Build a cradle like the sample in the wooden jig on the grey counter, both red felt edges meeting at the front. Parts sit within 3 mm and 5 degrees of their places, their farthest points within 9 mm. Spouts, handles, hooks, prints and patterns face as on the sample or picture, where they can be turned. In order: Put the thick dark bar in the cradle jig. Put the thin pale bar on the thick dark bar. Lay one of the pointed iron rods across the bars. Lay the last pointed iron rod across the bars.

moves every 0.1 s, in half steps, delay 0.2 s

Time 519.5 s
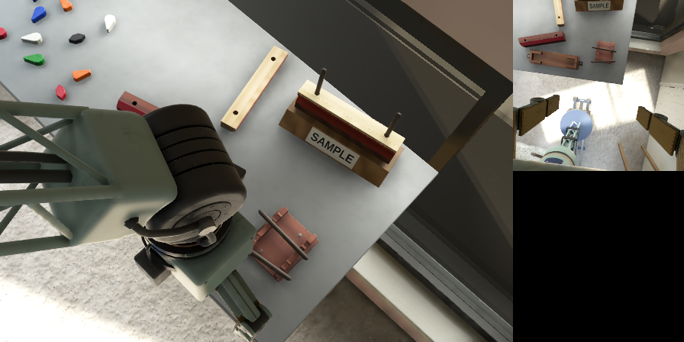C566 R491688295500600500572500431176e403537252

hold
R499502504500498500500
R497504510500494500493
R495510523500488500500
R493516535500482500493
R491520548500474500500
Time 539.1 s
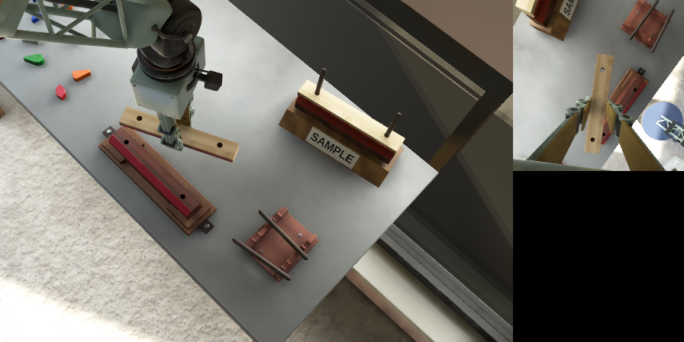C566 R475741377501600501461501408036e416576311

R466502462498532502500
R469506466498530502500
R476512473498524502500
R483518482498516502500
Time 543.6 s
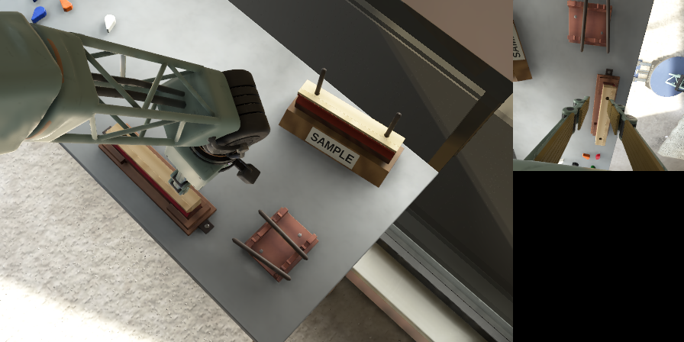C566 R491736352478595521429499429047e437575286

R592512452521502517496
R592516452521502517500
R592520452521502517496
R588522455521502517500
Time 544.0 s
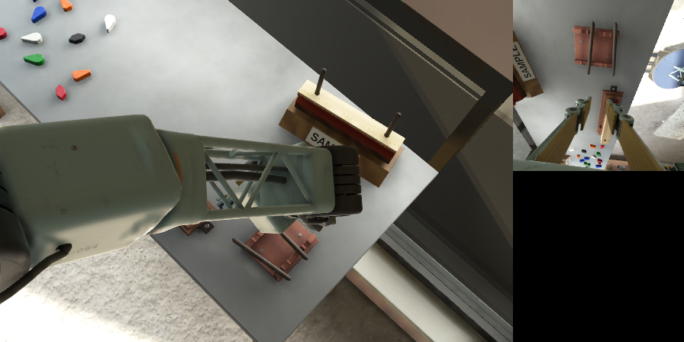C566 R511737342466588534429499430038e456589274

R583524458521504517500
R570530464518504516500
R553536472516502512500
R532538485513502508500
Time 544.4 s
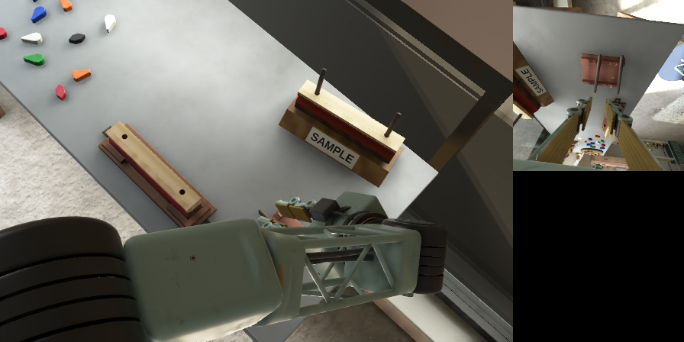C566 R529741333455577545428499431034e473611264

R517538491509502507500
R506530497507502503500
R502524500504502501500
R500512500
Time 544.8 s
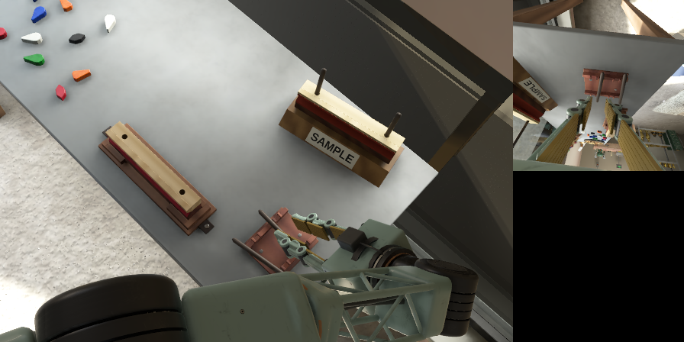C566 R534749330451571550428500431034e480624260

R500506500
hold
hold
hold
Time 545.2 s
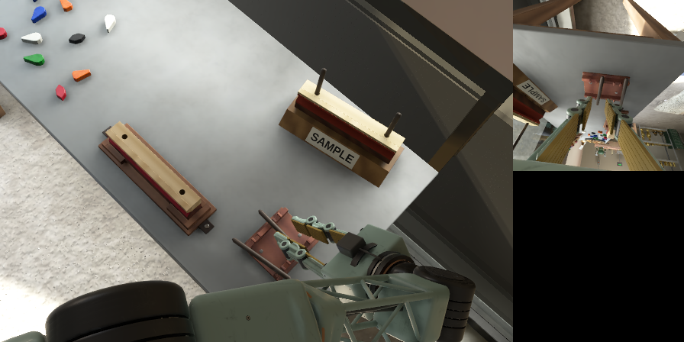C566 R533750330451571551428500431034e480625260

R500506500
R500514500
R500526500
R500532500
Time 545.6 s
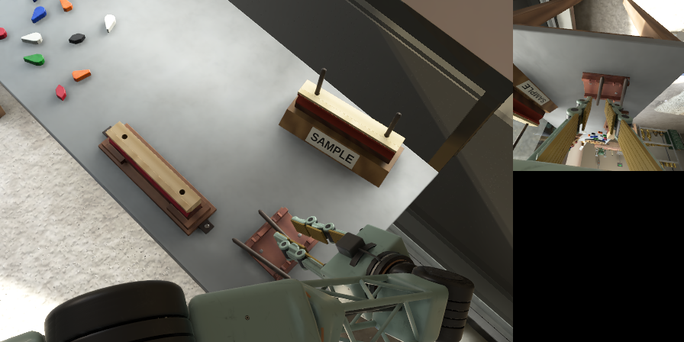C566 R533752330451571551428500431034e480626260

R502532500500502500500
R502526500
R500516500
R500506500
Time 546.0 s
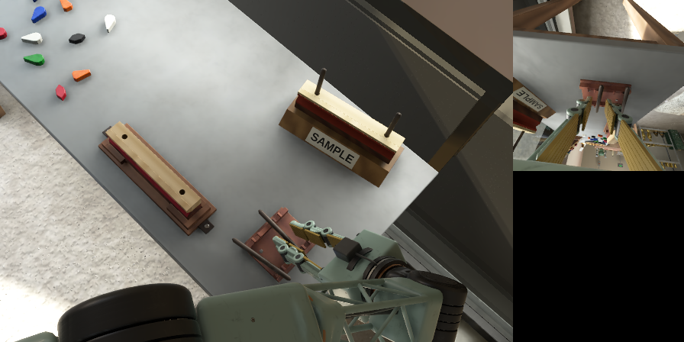C566 R534758330451570552427500432034e482630260

hold
hold
R500500500500500500466
hold
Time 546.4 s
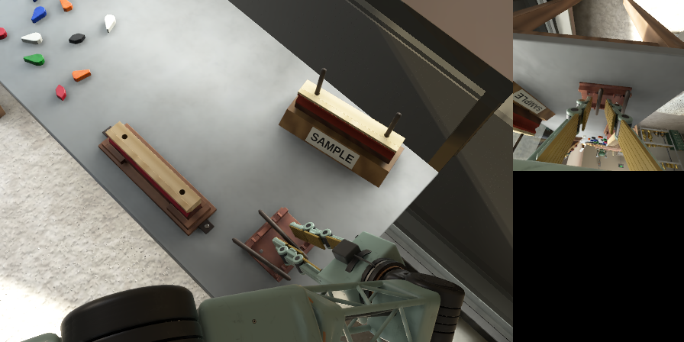C566 R534759330452571552427500432034e482630260

hold
hold
hold
hold
hold
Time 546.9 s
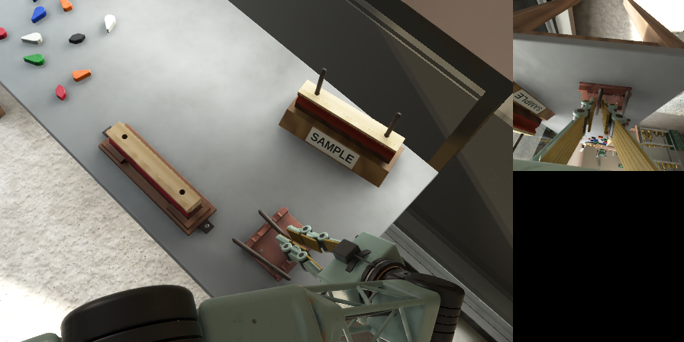C566 R534759330452571552427500432009e482630260

hold
hold
hold
R500494500
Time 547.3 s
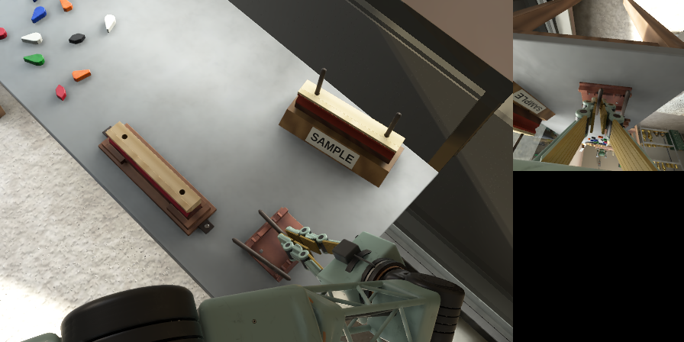C566 R534759330452571552427500432008e482630260

R498488500
R491476505495500497500
R481470511493500493500
R468462519486498488500
R455458527482498484500
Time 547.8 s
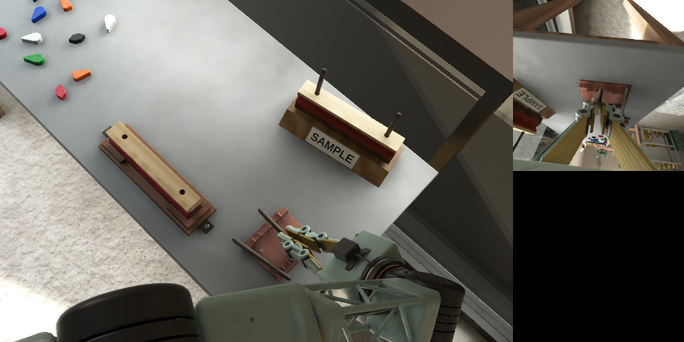C566 R532756331453572551427500432008e479624261

R441458537475498479500
R433460542470496476500
R430462545468496476500
R430464547470498476500
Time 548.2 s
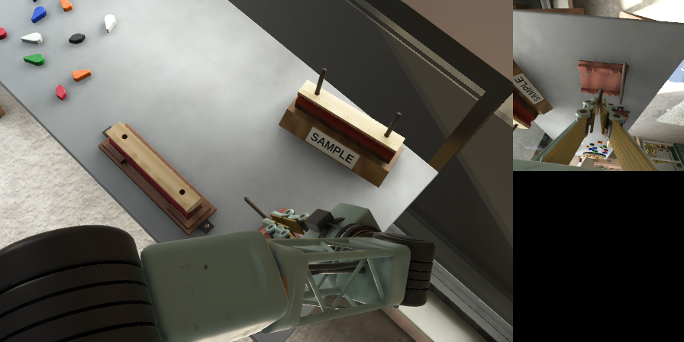C566 R520746338465585539427501432008e464600271

R428464545470498474500
R428462545470496474500
R428462547470496476500
R428464547470498476500
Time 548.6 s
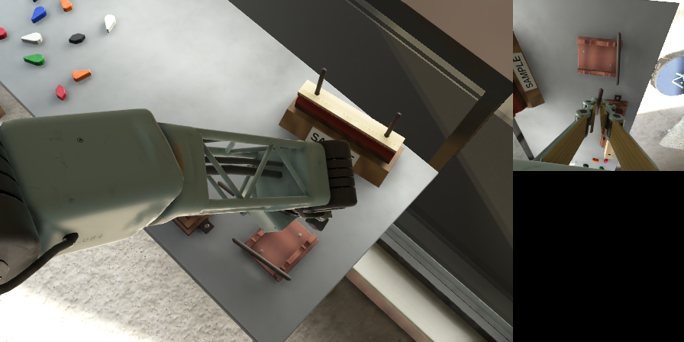C566 R506740347481596522428501431008e443580285

R428468547470498476500
R428470545470498474500
R430474547470500474500
R428478547472500474500
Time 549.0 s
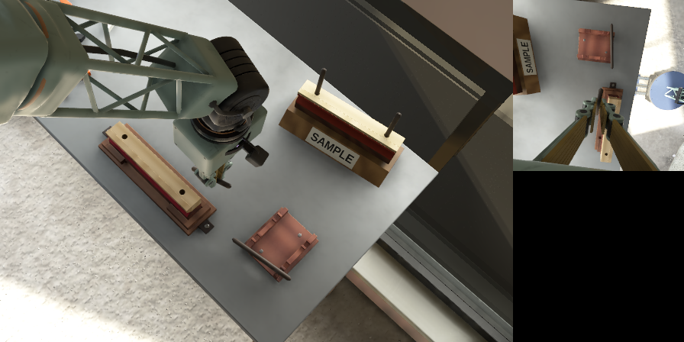C566 R491732356499600502429501430008e421569298

R428480547472498474500
R428482545472498474500
R430480545470500474500
R430482545470500474500
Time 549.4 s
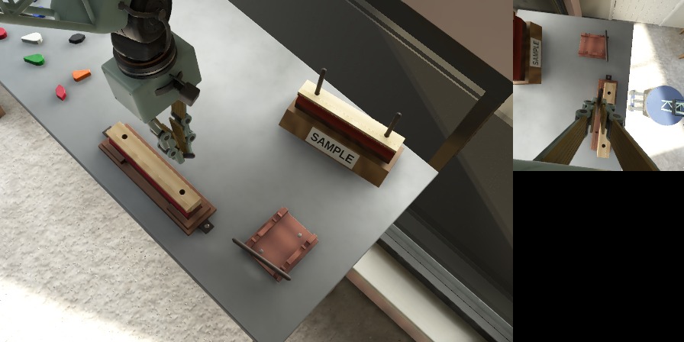C566 R475727366519597483430501429008e403567312

R428482547472500474500
R430482545472500474500
R435486542474500475500
R441496539476500477500
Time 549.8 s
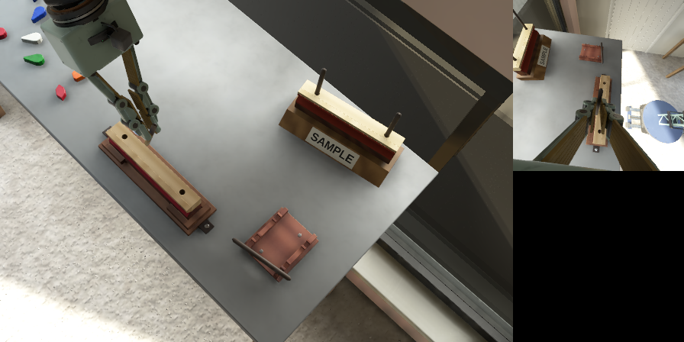C566 R459723375537586465430501429008e386573328

R454506529481500483500
R469512521486500488500
R485518508491500493500
R494520503
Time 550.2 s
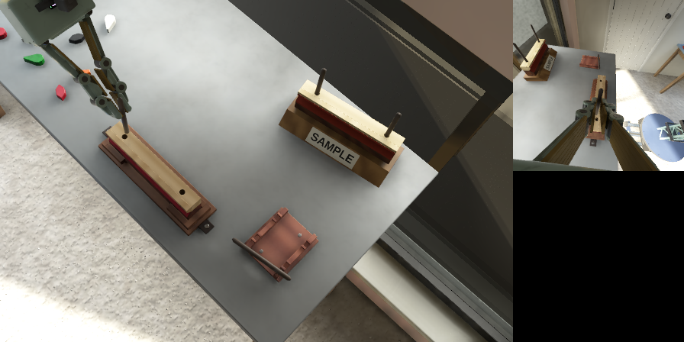C566 R448722383549573453430500428008e376582341

R498516500
R498510500
R500506500
hold
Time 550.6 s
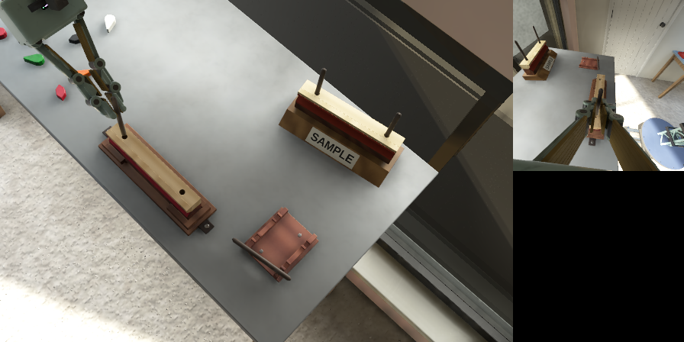C566 R446726383551571451430500428008e376586343

hold
hold
R500502500
R500504502
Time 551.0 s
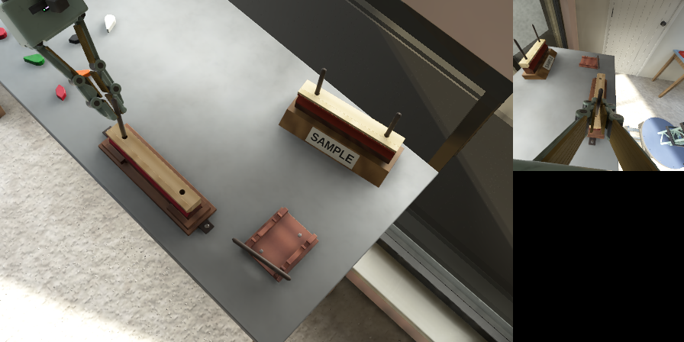C566 R446727384550571451430500428008e376586343

R500508502
R498512500
R500520500
R500524500
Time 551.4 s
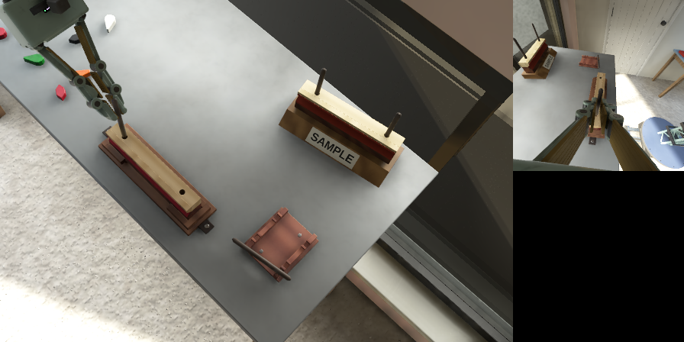C566 R446728384550571451430500428008e376587344

R500524500
R500522500
R500520500
R500520500
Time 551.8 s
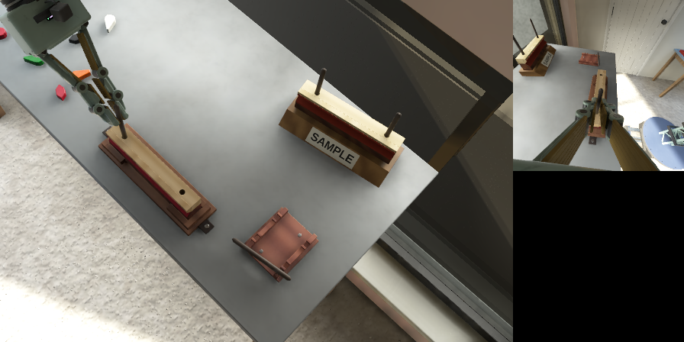C566 R446733384551571451430500428008e377590346

R500520500502500502500
R502526498
R504534497
R502532498503500504500
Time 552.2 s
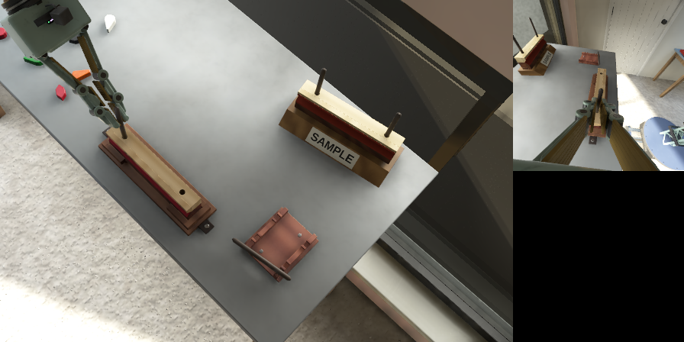C566 R446736384551570451430500428008e377592347

R502532498
R502532498
R502530498
R504528497
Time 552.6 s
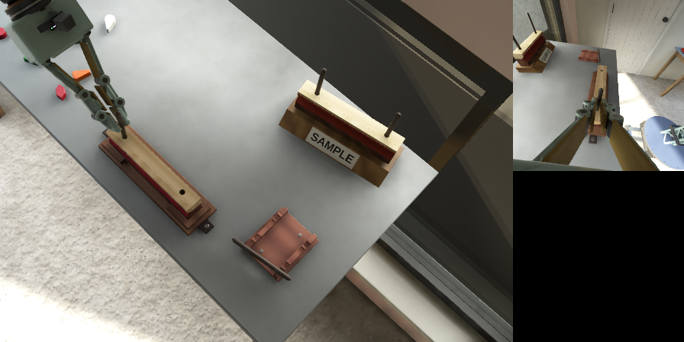C566 R446739384551571451430500428008e377594348

R504524497
R502520498503500504500
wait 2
R502514500
R502508500502500502500
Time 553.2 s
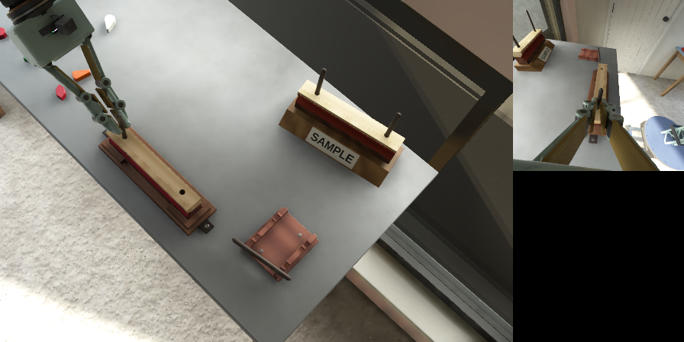C566 R446741384551571451430500428008e378595349

R500502500
R500496500500500500500
hold
hold
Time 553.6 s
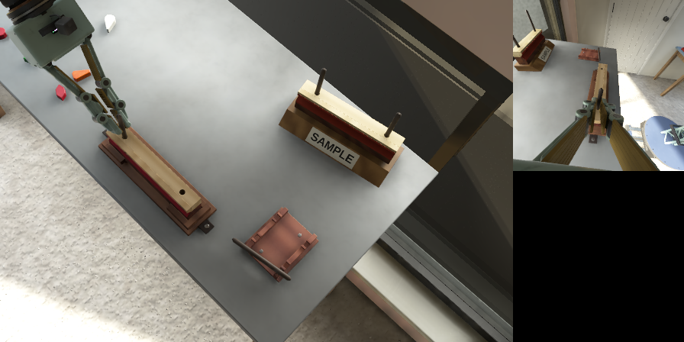C566 R446741384551571451430500428008e378595349

R500496500
hold
hold
R498500500
R498502500500500498523
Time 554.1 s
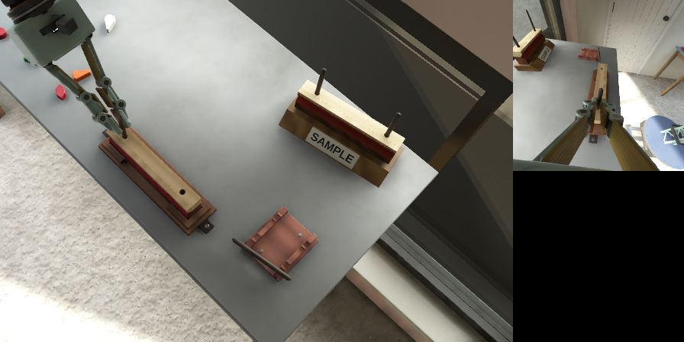C566 R446740384550571451430500428008e378594348

hold
hold
hold
hold
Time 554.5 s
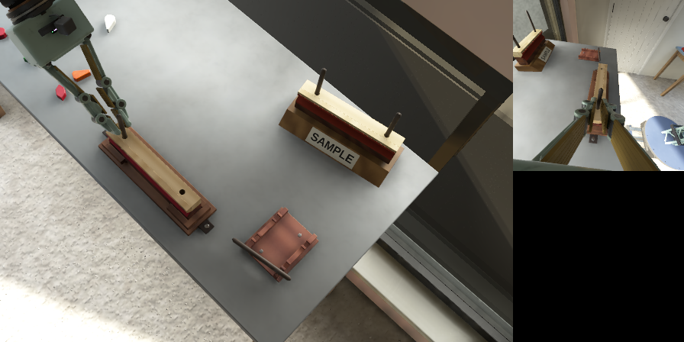C566 R446741384551571451430500428026e377594349

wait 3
R500494500
R500486500
R500472500
R502460500
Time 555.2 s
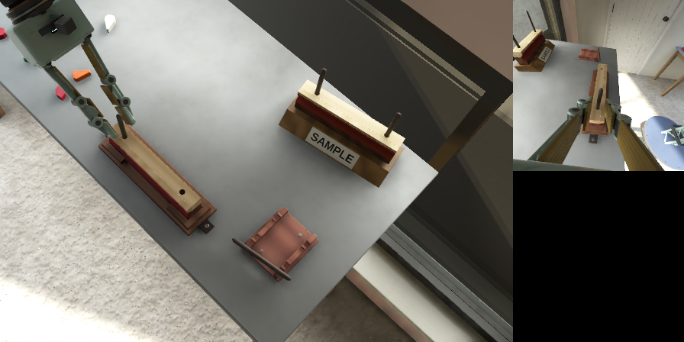C566 R446740384551571451430500428031e377594348

R504450497500500502500
R505446495503500504500
R516454486507500507500
R529468476512498512500
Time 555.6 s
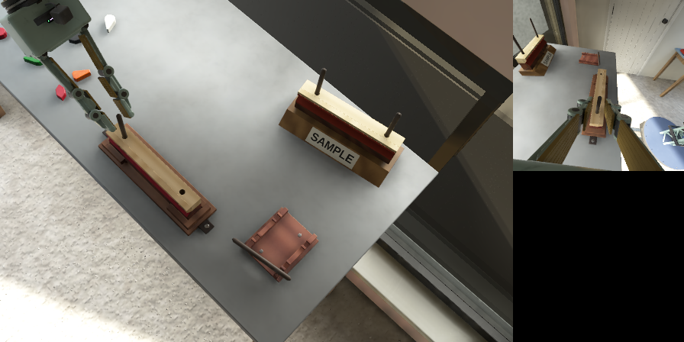C566 R447729383550572452431500428031e377586343

R545486463517498518500
R554496454522498523500
R563504446524496527500
R565508444526496529500
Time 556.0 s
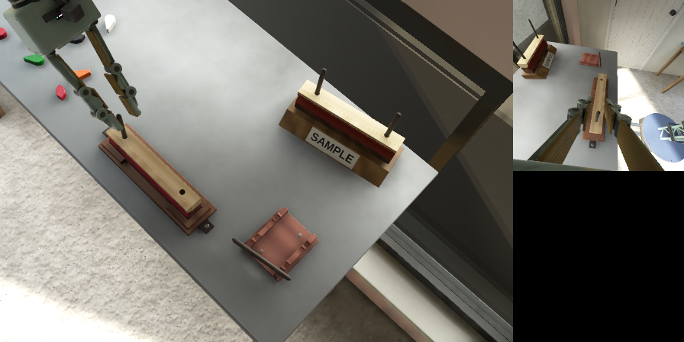C566 R454725377544580460432500427031e385574330

R565510444529498530500
R565510444529498530500
R567508444527496530500
R567510444527496530500
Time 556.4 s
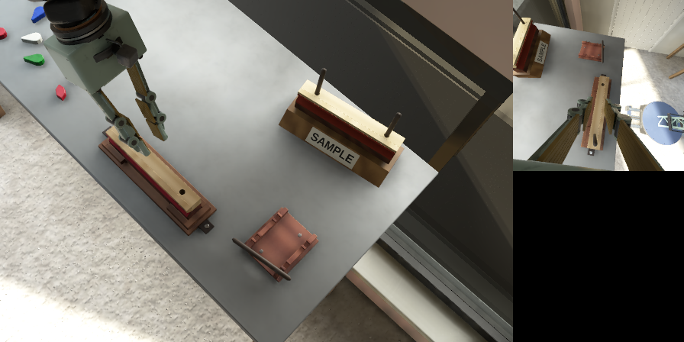C566 R470727364523595479434500425031e400565312

R567512444527496530500
R567516444527496530500
R565520446527496530500
R565522444527498530500
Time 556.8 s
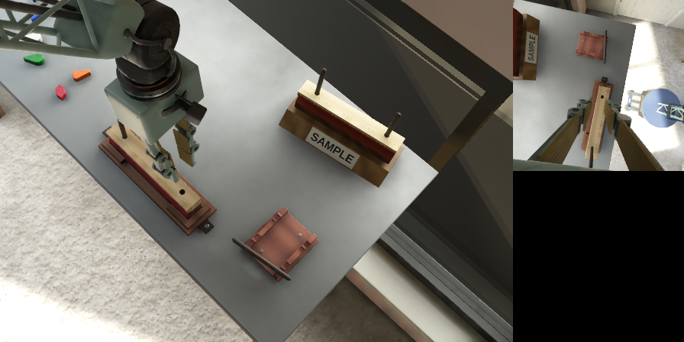C566 R482729353505600496436500423031e418565295

R564524442527498530500
R565528444527496530500
R565530444525496531500
R565530446525496531500
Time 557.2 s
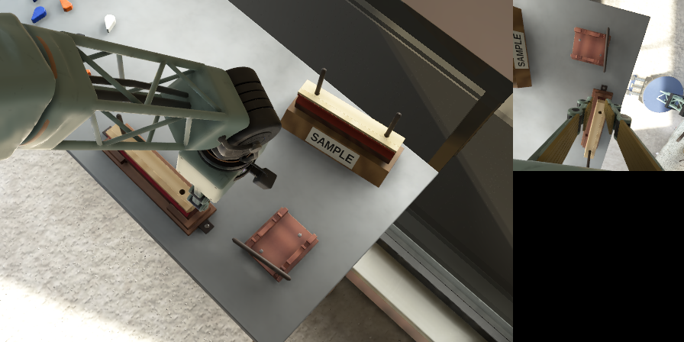C566 R497734341482597514438500422031e440575281

R565530444525496531500
R563530444525498531500
R559532447525498531500
R552534452522498527500
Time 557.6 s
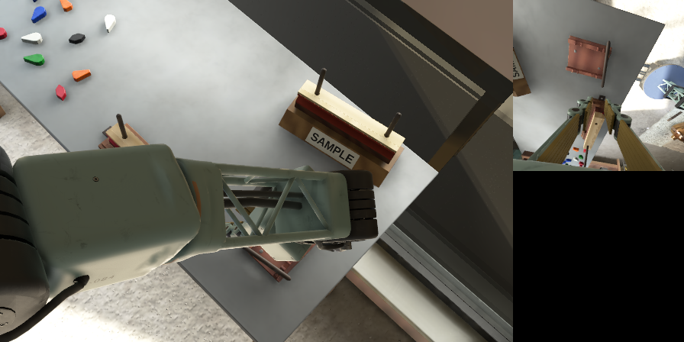C566 R511740329460587529441500420031e462595268

R541534462517498522500
R529532474512498516500
R514528488508500511500
R505524495
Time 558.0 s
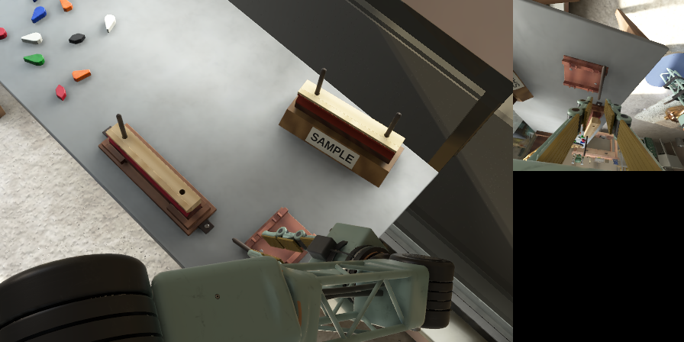C566 R522746320445574539442500418031e477617259

R498514498
R498506500
hold
hold
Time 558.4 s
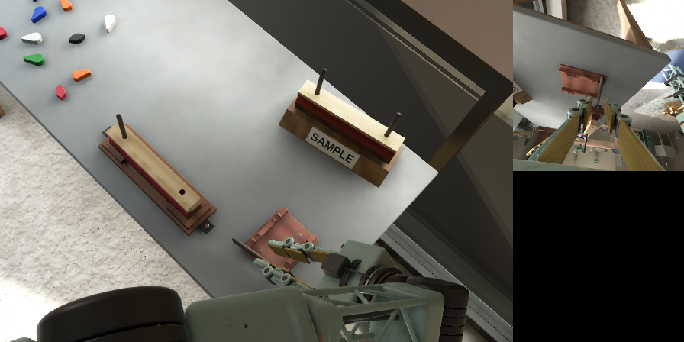C566 R524750318442571541442500419031e480622258

hold
R500506500
R500514500
R500526500
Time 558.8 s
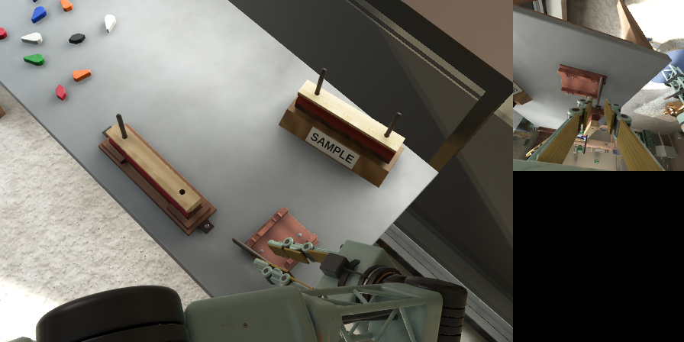C566 R524750318443571541442500419031e480622258

R500534502
R500532502
R500524500
R500514498
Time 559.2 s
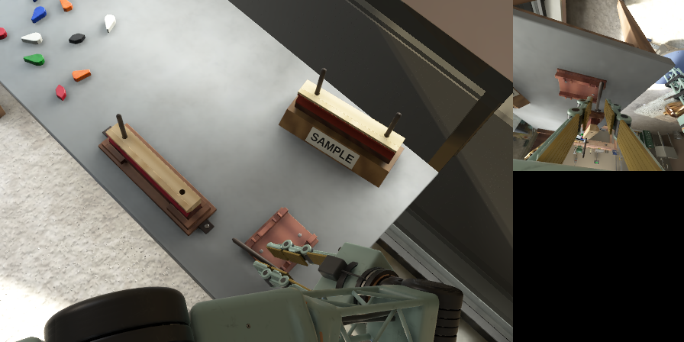C566 R524756319442571541442500419031e481627259

R500508500
hold
hold
hold
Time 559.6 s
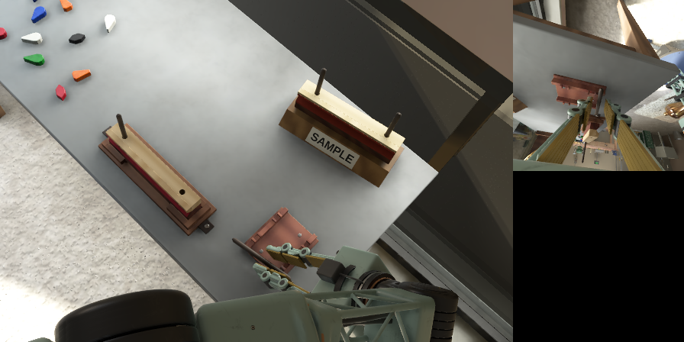C566 R524759319442571541442500419031e482628259

R500500500500500500469
hold
hold
hold
hold
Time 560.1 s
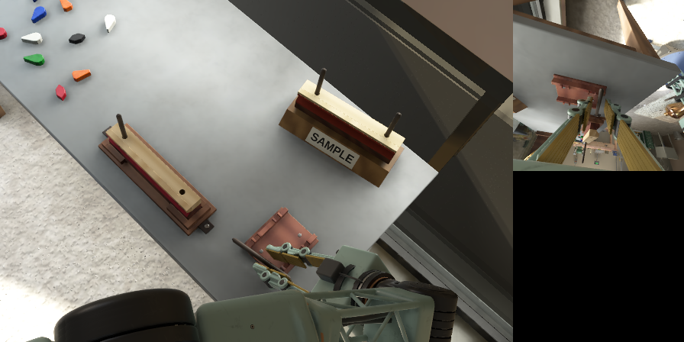C566 R524759319443571541442500419026e481628259

hold
hold
hold
hold
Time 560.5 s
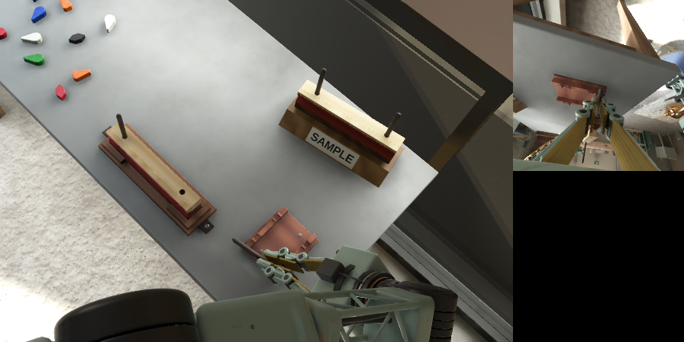C566 R524759319443571541442500419008e481628259

hold
R500494500
R500486500
R496472501497498496500
R492460503493496491500
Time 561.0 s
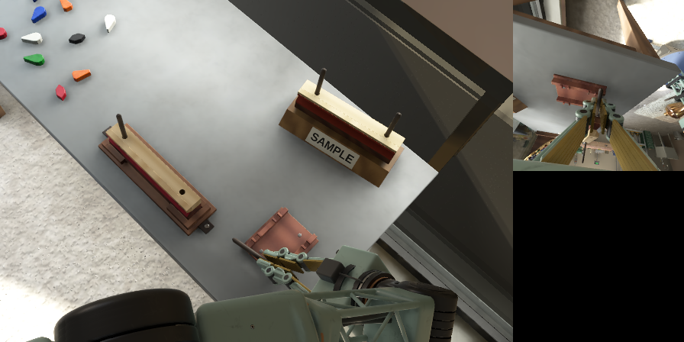C566 R524758319443571541442500419008e481627259

R485448510488496486500
R478446515485494480500
R469450523482490474500
R462456528477490469500
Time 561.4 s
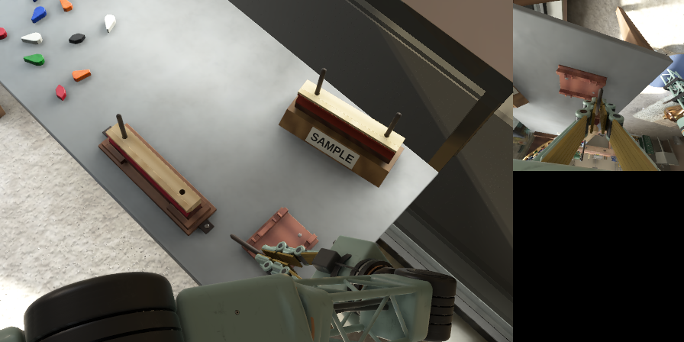C566 R521750320448577537443500418008e473611262

R460458530477490467500
R458458530477490467500
R458460530477490467500
R458460530479490467500
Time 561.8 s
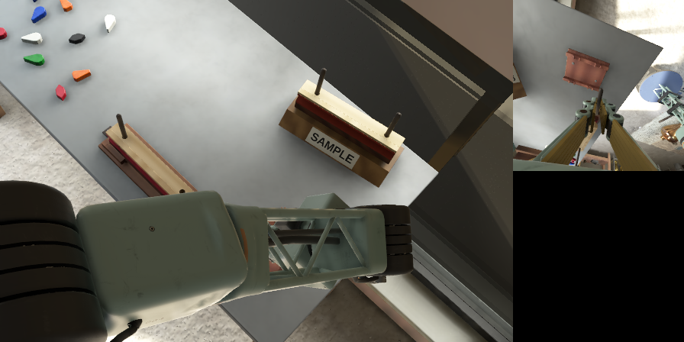C566 R513740326465591522449501414008e455587272

R458460530479490469500
R458464530479490469500
R456468531481490468500
R456470531481490466500
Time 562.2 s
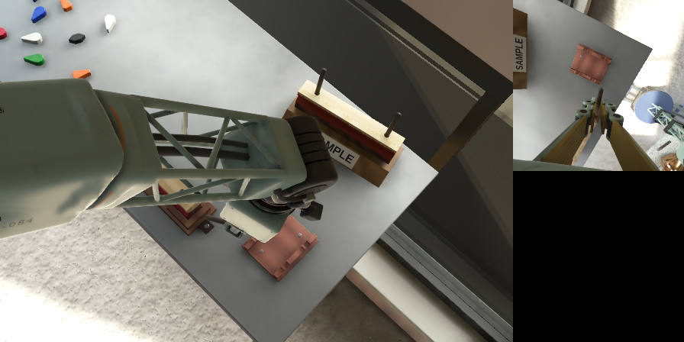C566 R504732332488599507455501411008e435570281

R458472530483492466500
R458476532483492466500
R460478530483492466500
R458478530485492466500
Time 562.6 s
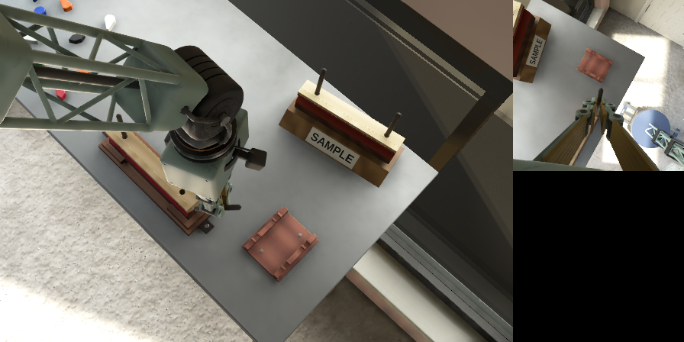C566 R495726339514599495461501408008e416559289

R460480528485492468500
R461482526485492468500
R462484528487492467500
R460482530487492466500
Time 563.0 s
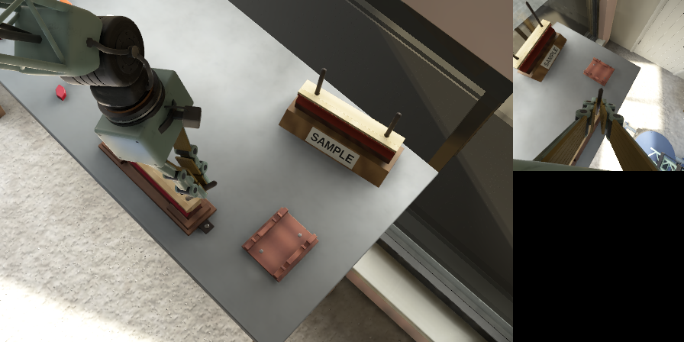C566 R486721345538591487468500405008e400555298

R466488527489494467500
R473500522490494471500
R482516515493496479500
R487526510496498484500
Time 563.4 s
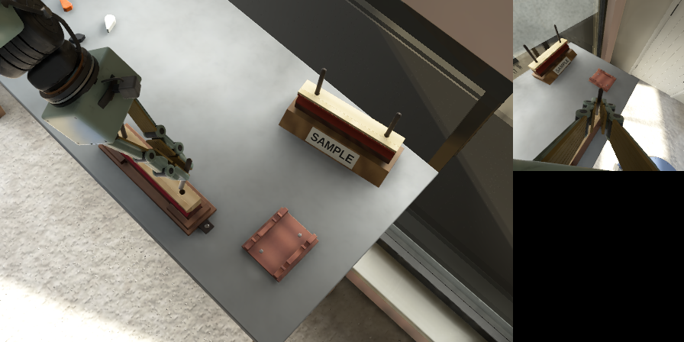C566 R478718351560578484473500404008e389557308

R495530505497498490500
R498530500
R500522498500498498500
R500514498
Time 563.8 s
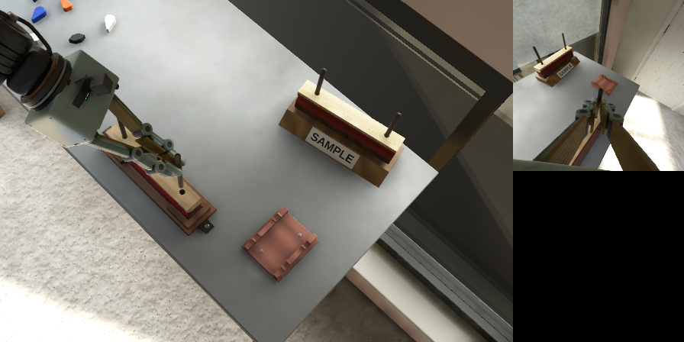C566 R475724353568571482475500403008e388562316

hold
R500504500
hold
hold
